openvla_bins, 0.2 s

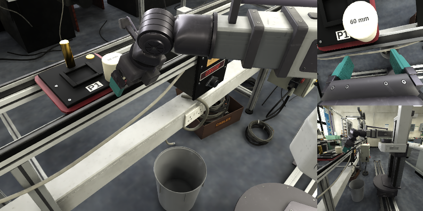R -65 -66 596, -34 38 86, 74 -46 49, 94. Camera 1206, 0 -73 -69

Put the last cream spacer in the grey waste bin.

106 115 142 129 127 129 255
